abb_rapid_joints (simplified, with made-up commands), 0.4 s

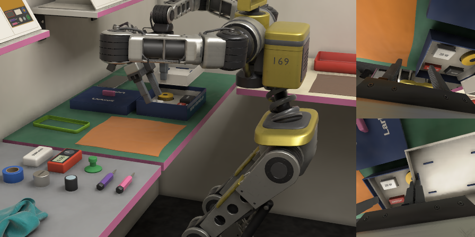R joints 100 34 -95 119 97 -88 86, 349 -90 93, -1 -2 -100, -2 -100 2, 2. L joints 94 29 -97 104 -63 92 -108, 325 80 77, -44 0 -90, -2 -100 1, 69. Torso joints 322. Base. Camera -311 1713 639, 30 -89 -34, -95 -32 0
T_ROB_R: MoveAbsJ [99.7,33.6,-95.3,119.1,97.4,-87.6,86.0], v10, fine, tool0;
T_ROB_R: g_MoveTo 2.0;
T_ROB_L: MoveAbsJ [94.1,29.4,-97.0,104.1,-62.9,91.5,-108.2], v10, fine, tool0;
T_ROB_L: g_MoveTo 69.0;
Set_torso [322.3];
Set_base [0.0,0.0,0.0];

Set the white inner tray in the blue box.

T_ROB_R: MoveAbsJ [99.8,16.0,-93.8,116.8,97.5,-86.9,100.5], v300, fine, tool0;
T_ROB_R: g_MoveTo 3.3;
T_ROB_L: MoveAbsJ [92.7,31.8,-98.1,87.2,-66.3,98.2,-127.8], v300, fine, tool0;
T_ROB_L: g_MoveTo 101.0;
Set_torso [326.5];
Set_base [0.1,0.0,0.0];
